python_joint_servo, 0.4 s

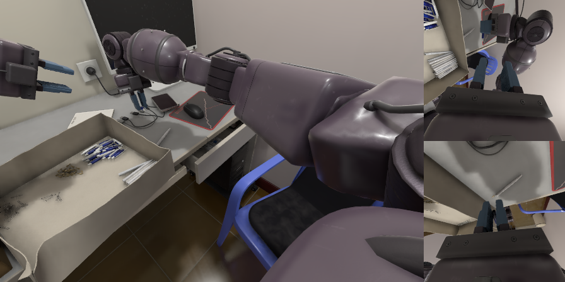R joints 102 46 -48 49 78 -109 33, 851 -253 120, -28 5 -96, -15 -99 0, 10. L joints 106 39 -50 76 -77 54 -122, 820 -91 266, 11 -84 -53, 9 -52 85, 30. Torso joints 97. Camera 298 -57 443, 55 -51 -67, -68 -73 0
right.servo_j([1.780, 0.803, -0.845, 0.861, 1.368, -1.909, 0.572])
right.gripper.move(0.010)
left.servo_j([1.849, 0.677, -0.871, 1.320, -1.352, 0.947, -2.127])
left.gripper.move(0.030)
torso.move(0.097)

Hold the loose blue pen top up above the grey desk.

right.servo_j([1.755, 0.857, -0.804, 0.863, 1.561, -1.880, 1.103])
right.gripper.move(0.000)
left.servo_j([1.846, 0.676, -0.871, 1.319, -1.351, 0.946, -2.129])
torso.move(0.098)
